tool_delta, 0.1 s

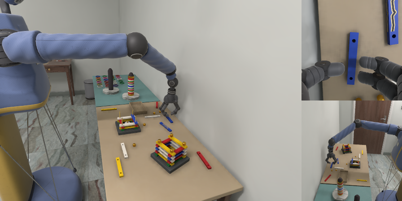R 174 608 1146, 0 100 0, -95 0 -32, 23, tips 0 -24 158, 15 22 160, -15 22 160. Base. Camera 644, 2 40 92, 100 -5 0

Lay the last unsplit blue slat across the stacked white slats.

R499501522500500499501t500500500i500500500m500500500 B500500500
